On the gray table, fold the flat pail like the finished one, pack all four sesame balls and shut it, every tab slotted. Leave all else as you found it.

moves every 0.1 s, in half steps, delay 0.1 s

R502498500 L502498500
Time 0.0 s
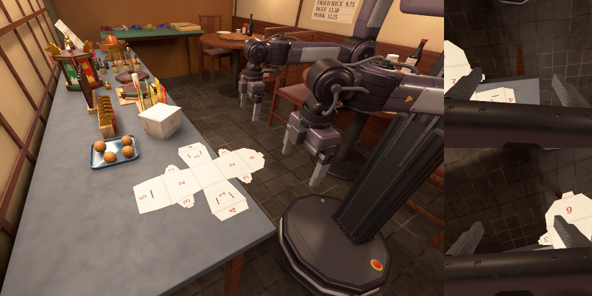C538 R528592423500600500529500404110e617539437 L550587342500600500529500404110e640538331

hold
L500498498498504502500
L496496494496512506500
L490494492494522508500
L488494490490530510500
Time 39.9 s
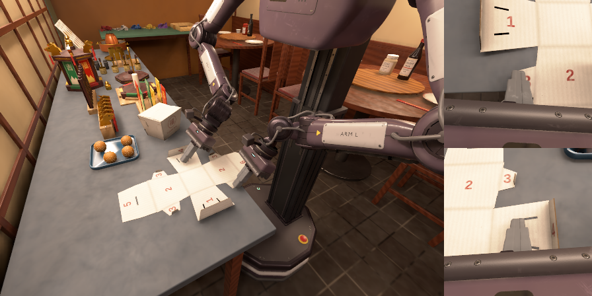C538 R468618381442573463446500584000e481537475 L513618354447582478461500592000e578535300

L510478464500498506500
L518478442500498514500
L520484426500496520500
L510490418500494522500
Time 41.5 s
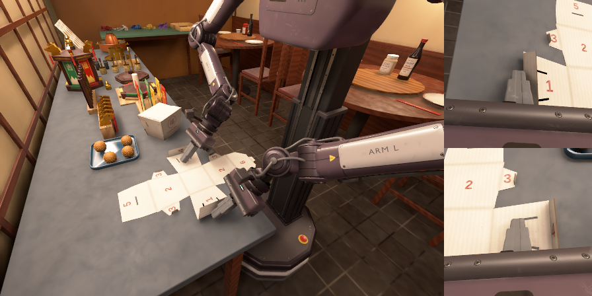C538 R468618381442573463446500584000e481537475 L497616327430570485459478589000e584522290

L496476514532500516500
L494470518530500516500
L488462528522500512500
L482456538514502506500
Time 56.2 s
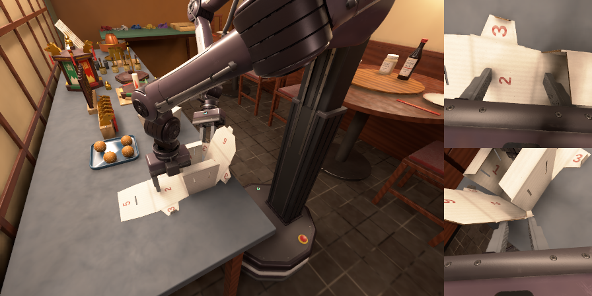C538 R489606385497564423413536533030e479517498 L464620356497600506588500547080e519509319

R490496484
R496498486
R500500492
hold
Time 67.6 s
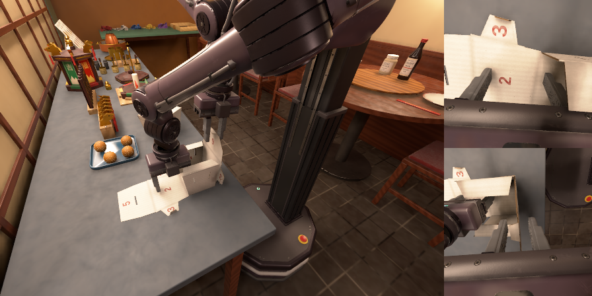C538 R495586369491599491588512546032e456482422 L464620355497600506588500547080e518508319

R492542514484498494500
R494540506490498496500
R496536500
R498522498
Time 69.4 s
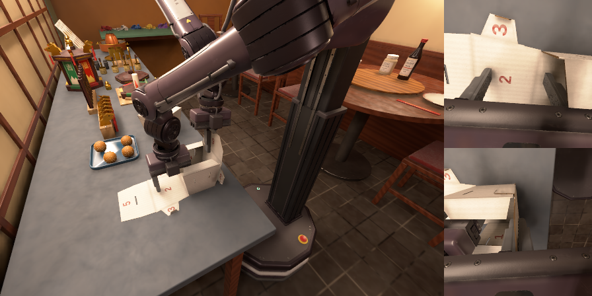C538 R492599371496598478588514546001e453491434 L465619355497600506588500547080e519508318

L438470458512500506460
L458468438518494510500
R502500500 L498468424524488516500
L528468418528486518460
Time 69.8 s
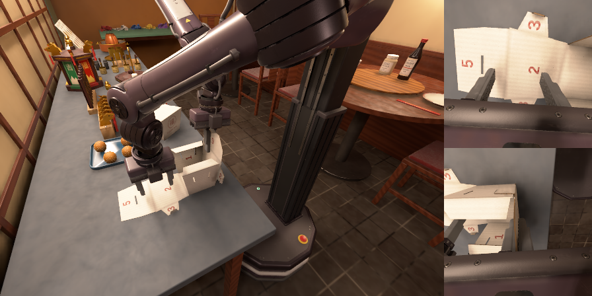C538 R492598372496598478588514546001e453490434 L455613344491598516587500549062e520504314

L546468422528486518460
L560472432528484518460
L570480444530480520500
L576488464532476526500
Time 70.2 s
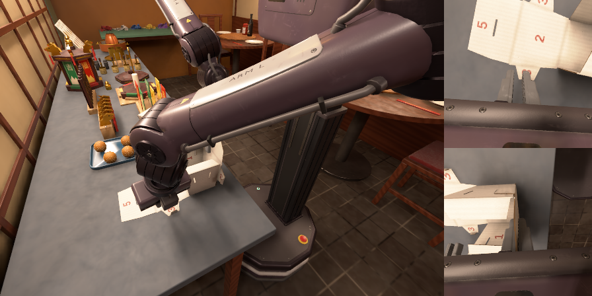C538 R493598371496598478588514546001e453491434 L466606328474590534580501559005e542502291

L586498482532470532500
L592502498530466534500
L592504508530468532500
L592506520526472528500
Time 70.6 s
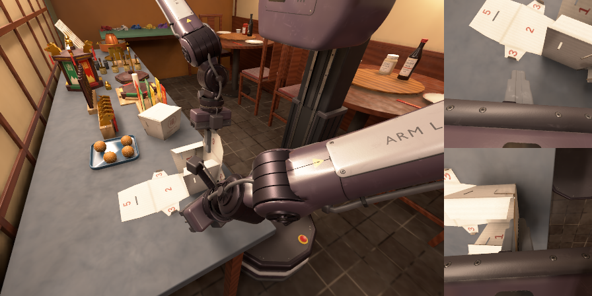C538 R493598371496598478588514546001e453491434 L485605325445571544565502576000e575505282

L590508534520478522500
L584510550512488512500
L578512562
L558510570
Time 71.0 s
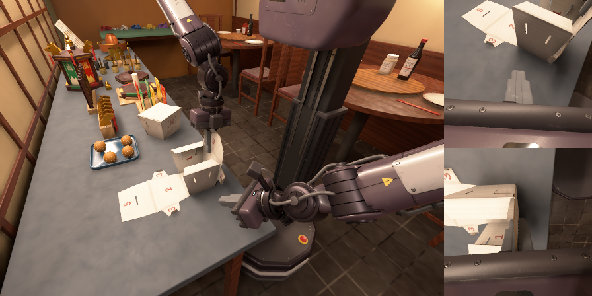C538 R493598371496598478588514546001e453491434 L504607333431557544554500584000e594506283

L538510576
L508506574
L484500562e472528506
Re502494492 L484498536e476516502
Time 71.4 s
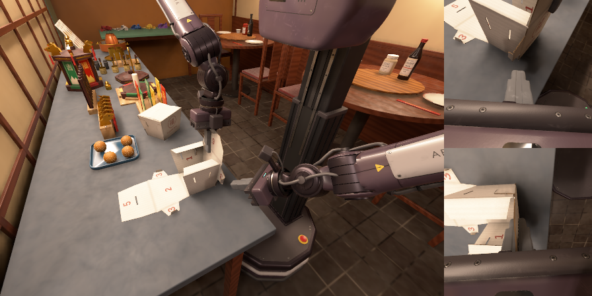C538 R493598371496598478588514546001e453491434 L510609348431557544554500584000e595510285

L496500514
hold
hold
L500498502
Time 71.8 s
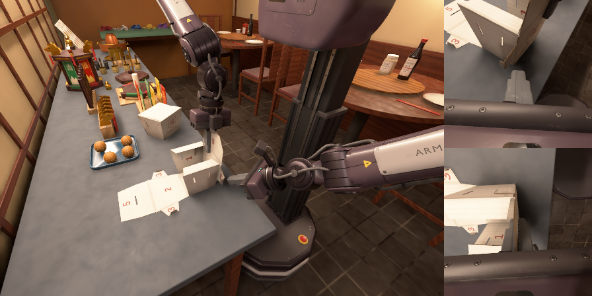C538 R492598371496598478588514546001e453490433 L508609351431557544554500584000e592512285

hold
L498498504
hold
hold
hold
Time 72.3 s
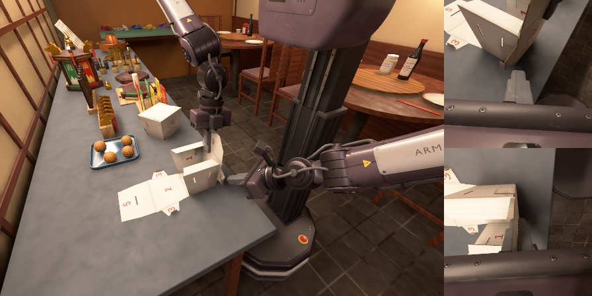C538 R493598371496598478588514546001e453490433 L508609351431557544554500584000e592512285

L484494496
L466490490
L462492490
L468492492
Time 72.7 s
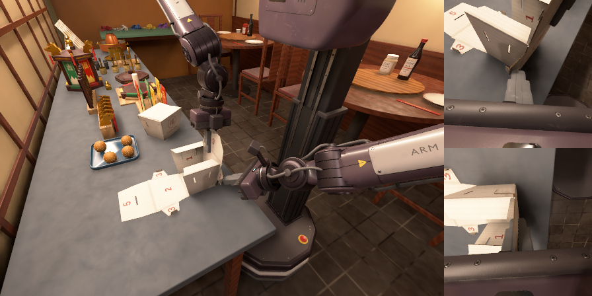C538 R493598371496598478588514546001e453490433 L503608349431557544554499584000e591512285

L474494494
L478494496
L482494500
L486496504
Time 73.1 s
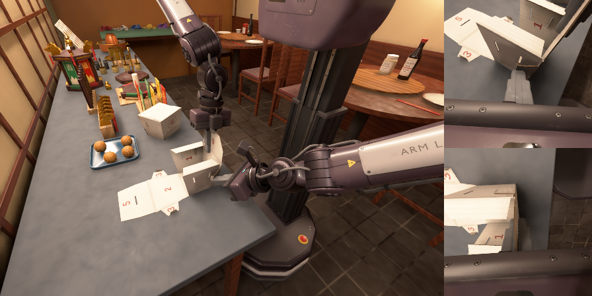C538 R492598371496598478588514546001e453490433 L497607348431557544554500584000e588513285

L492498508
L496498510
L496498510
L496498510
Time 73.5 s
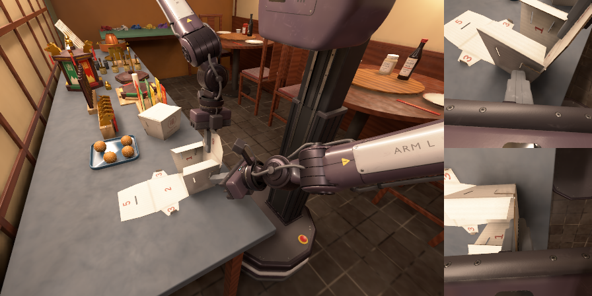C538 R492598371496598478588514546001e453490433 L496606349431558544554500584000e587513285

hold
hold
hold
L506500496
L514502486
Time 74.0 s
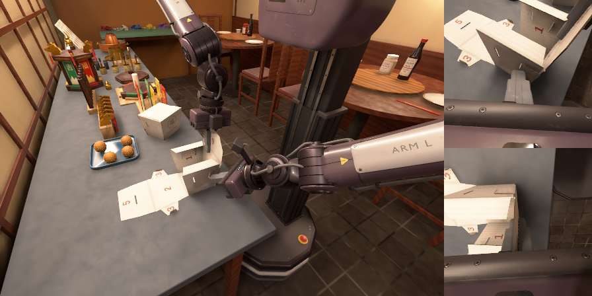C538 R492598371496598479588514545001e453490433 L495606349431558544554500584000e586514285

L518504478
R500494502500498500500 L526502476
R492472506500488500500 L556498474
R484450512500476500500 L586496472498500502530
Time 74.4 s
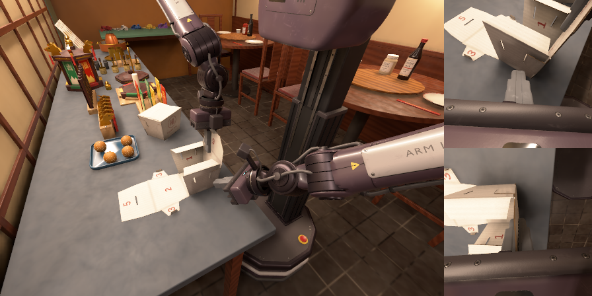C538 R493598371496598479588514546001e453489433 L499607345431557544554499584000e589511285

R476456518500464500500 L594498478496502502500
R468474522500452500500 L580502490490506504500
R460482520500446500500 L534512512474514508500
R458484516500446500500 L486518532462522512500
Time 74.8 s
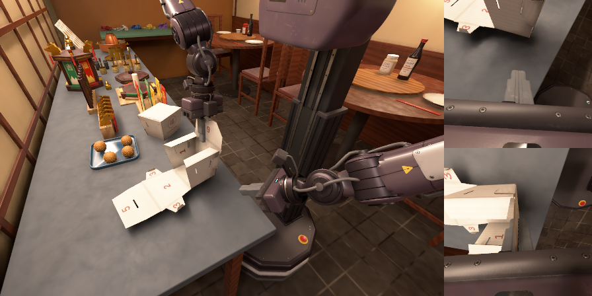C538 R487590374502598479572514568001e451481441 L518607340431558543556504583006e600504284

R458484514500448500500e498486534 L460522536458524514500
R458484512500448500500 L450520526460522514500
R460484512500446500500 L442514506474514508500e452524502
R460482508500446500500 L438508484e454512500
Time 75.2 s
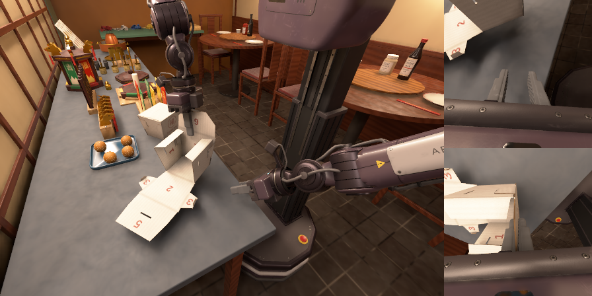C538 R478586377511598481539513591001e450476448 L511612346432563537567533567030e594511285

R460484504500448500500 L438506472
R462484502498450500500e502486494 L444504468
R476488502498468500500e502496494 L466500480
Re500502498
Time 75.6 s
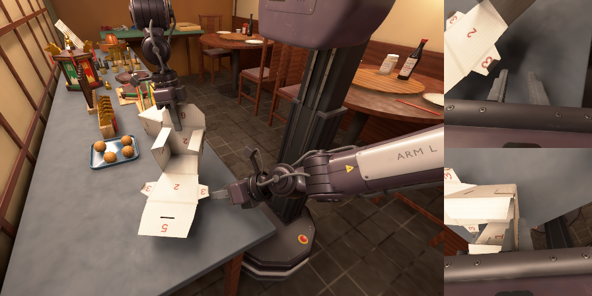C538 R469583377518597486500514599001e451471448 L498613341432564536568536564030e586513285

R502498504500500502500
hold
hold
R500500500
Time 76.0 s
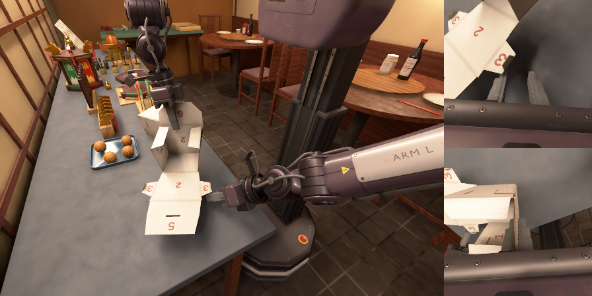C538 R468582378518598487496514599001e451471448 L496613340432564536568536564030e585513285

L500500500
L502500500
L502500502
hold
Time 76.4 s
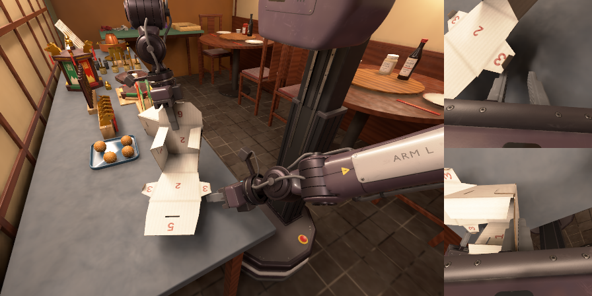C538 R468582378518598487496514599001e451471448 L496613340432564536568536565030e585513285

hold
hold
L488490492
L476478482502502500500
L474462484
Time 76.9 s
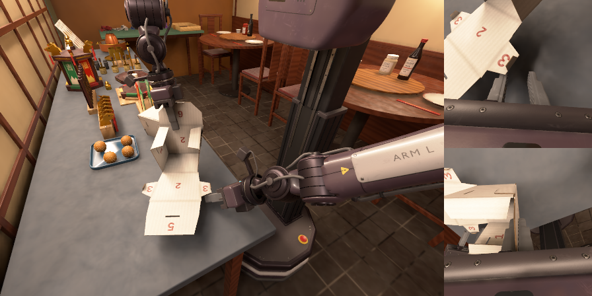C538 R468582378518598487496514599001e451471448 L494612338432564536568536565030e585513285

L480448492
L488436506
L496432518
L498440532
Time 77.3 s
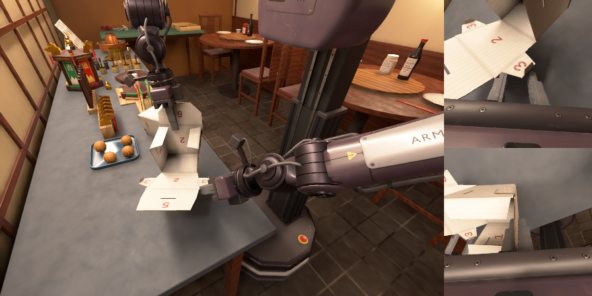C538 R467582377517598487497514599001e451471448 L491601337432564537568535564030e587507283

L496452542
R502500502500498500500 L496466546
L496478544
L494488536
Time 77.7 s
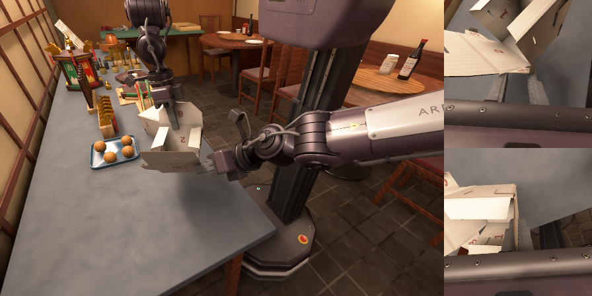C538 R468582378518598487496514599001e451471448 L490591346432564537568535564030e588505282

L492494528
L494496520
L494496514
L496498508
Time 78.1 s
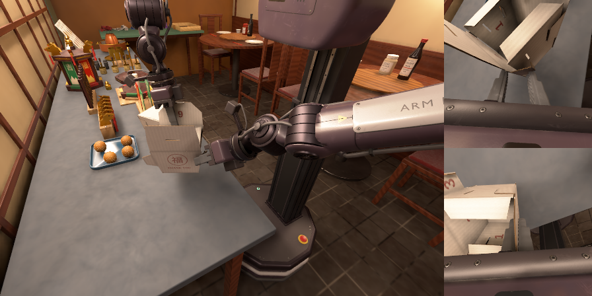C538 R468583378518598487496514599001e451471448 L488590351433564537568535564030e585507282

hold
hold
hold
L498500504
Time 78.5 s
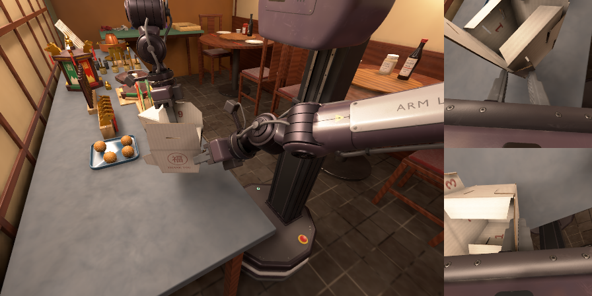C538 R468582378518598487496514599001e451471448 L488590351432564537568535564030e584507282

L494500508500498502500
L490498506
L490496504
L492496502
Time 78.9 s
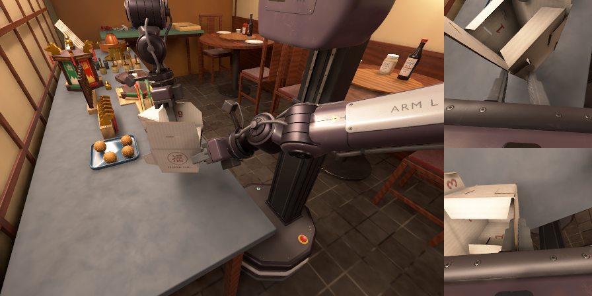C538 R468583378517598487496513599001e451471448 L486590352432563536567535565030e583508283

L492498502
L492498502
L492496502
hold
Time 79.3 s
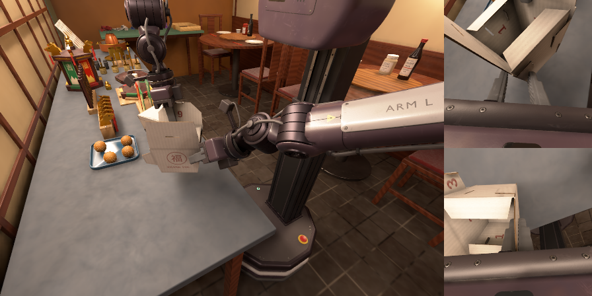C538 R467582378517598487496513599001e451471448 L485590352432564536567535565030e582508283

hold
hold
L504500496500502502500
L512502490
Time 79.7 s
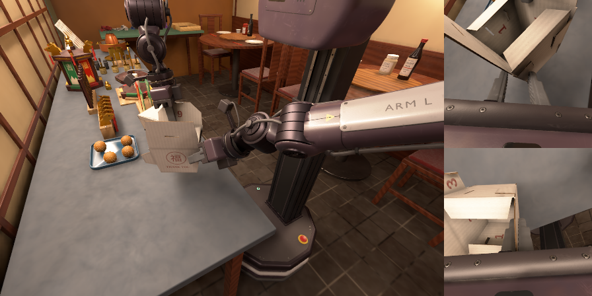C538 R467582378517598487497514599001e451471448 L484590352432564537568535564030e582508283

R504500502500498498500 L516504484
R500498502500496498500 L520504480498502500470
R492498500500484498500 L524502460500504498500
R484500496500470498500e498512488 L522502442504508496500
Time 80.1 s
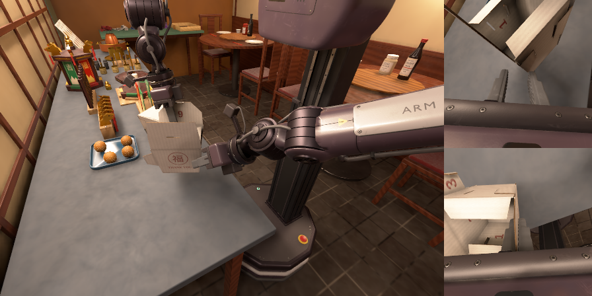C538 R467582378519597488494514599001e451471448 L488591347433564537569536563030e585506282

R484500494500462498500e500514478 L494504448512520488500
R484500494500462498500 L464508462518532480500
R482500492500462500500 L446506468520536478500e406500498
R484500490500462500500e504500466 L444504470520536476500
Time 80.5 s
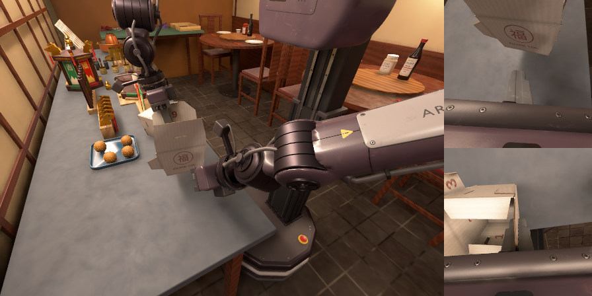C538 R464583376523597494467514593001e451472443 L485592336447565555582522553000e583502281

R486498490500462500500e504508466 L446502474522536476500
R490496492500462500500 L450498484520532478500
R490498490498462502500 L450494508512520488500
R492498490498466502500 L458496528
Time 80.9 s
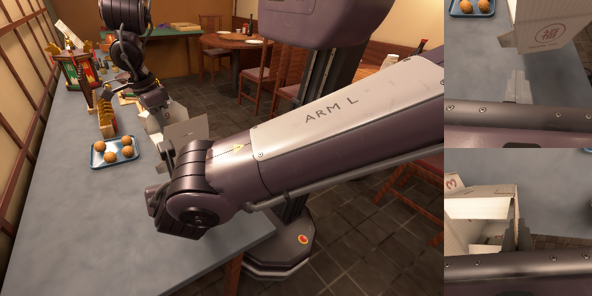C538 R460583373523597501441514579001e452472436 L472593331474561574595501533000e558503284

R496496494500480500500 L478500524
R500498500500494500500 L494498510
hold
hold
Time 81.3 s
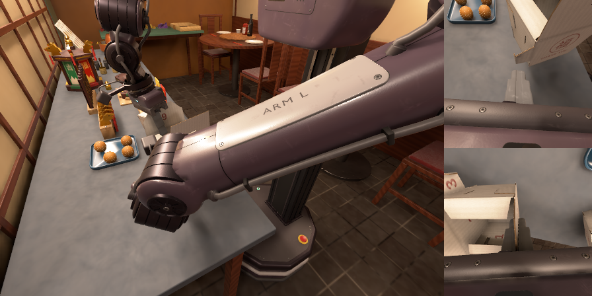C538 R459583371523597503431514571001e454471431 L468593335475561575595500531000e550504288

hold
R502498502500500500500
hold
R502496504
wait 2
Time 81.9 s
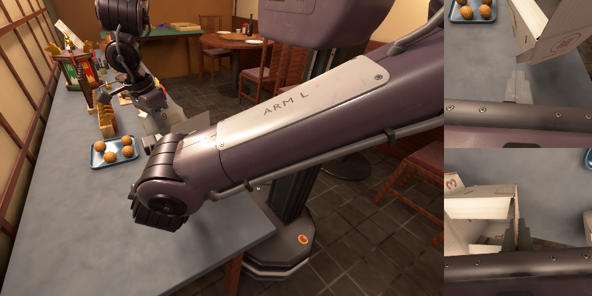C538 R459582372523597503431514571001e454471431 L468593335475561575595500531000e550504288

hold
L494496516
L486494530
L484492536
L486492534
